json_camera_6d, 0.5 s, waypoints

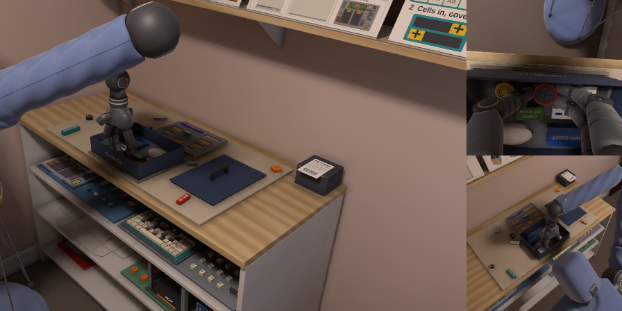R -387 -10 1529, -8 88 48, -74 -37 56, 38, tips 0 -31 176, 15 31 178, -15 30 178. Base. Camera 782, 7 -88 -47
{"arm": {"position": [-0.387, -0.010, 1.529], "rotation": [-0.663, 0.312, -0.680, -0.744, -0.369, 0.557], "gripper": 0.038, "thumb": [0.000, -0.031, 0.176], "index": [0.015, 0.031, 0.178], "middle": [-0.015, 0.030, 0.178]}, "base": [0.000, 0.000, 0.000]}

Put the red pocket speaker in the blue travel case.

{"arm": {"position": [-0.387, -0.010, 1.530], "rotation": [-0.663, 0.312, -0.680, -0.744, -0.369, 0.557], "gripper": 0.042, "thumb": [0.000, -0.033, 0.177], "index": [0.015, 0.033, 0.178], "middle": [-0.015, 0.033, 0.178]}, "base": [0.000, 0.000, 0.000]}
